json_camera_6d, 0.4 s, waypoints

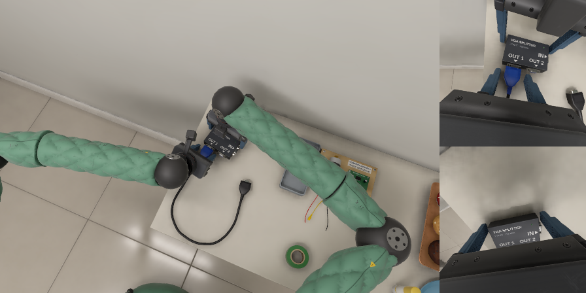R 23 -36 1022, 0 37 93, 83 52 -21, 110. L -47 19 995, 37 -21 91, 83 52 -21, 50. Camera 963, 0 -36 -93
{"right": {"position": [0.023, -0.036, 1.022], "rotation": [0.564, -0.768, 0.303, 0.825, 0.524, -0.210], "gripper": 0.110}, "left": {"position": [-0.047, 0.019, 0.995], "rotation": [0.430, -0.825, -0.367, 0.826, 0.523, -0.210], "gripper": 0.050}}

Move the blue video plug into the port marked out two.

{"right": {"position": [0.023, -0.035, 1.026], "rotation": [0.564, -0.768, 0.302, 0.826, 0.524, -0.210], "gripper": 0.084}, "left": {"position": [-0.044, 0.019, 1.006], "rotation": [0.429, -0.825, -0.368, 0.826, 0.523, -0.210], "gripper": 0.050}}
